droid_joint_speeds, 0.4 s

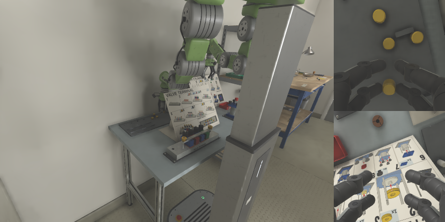R joints 31 -2 82 33 121 147 21, 482 -434 284, 0 0 -100, 35 94 0, 42, tips 19 -29 147, 18 29 147, -18 28 147, -18 -28 147. L joints -28 25 17 43 144 104 -25, 547 -27 58, 3 6 -100, 94 -35 0, 9, tips 19 13 146, 18 -12 146, -18 -16 147, -18 16 147. Torso joints 832. Base. Camera -329 688 551, 69 -60 -40, -64 -77 4

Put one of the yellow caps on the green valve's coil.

[0.00, 0.01, -0.01, 0.00, 0.00, 0.00, 0.00, 0.67, 0.000, 0.000, 0.000, 0.000, 0.000, 0.000, 0.000, 0.000, 0.000, 0.000, 0.000, 0.000, -0.12, -0.80, 0.99, 0.69, -0.74, 1.10, -0.57, 0.90, 0.000, 0.000, 0.000, 0.000, 0.000, 0.000, 0.000, 0.003, 0.001, 0.000, -0.002, 0.001, 0.000, 0.000, 0.000, 0.000]
